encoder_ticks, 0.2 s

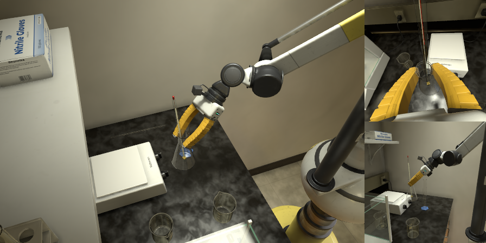R joints -62 19 132 37 59 125, 202 602 1150, -20 70 -69, 96 28 0, 32. Torso joints 209. Camera -352 789 1860, 65 -22 -73, -33 -94 0
1345,2263,3552,2465,2716,3472,32,209

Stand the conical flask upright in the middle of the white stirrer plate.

1330,2338,3507,2459,2702,3485,23,209
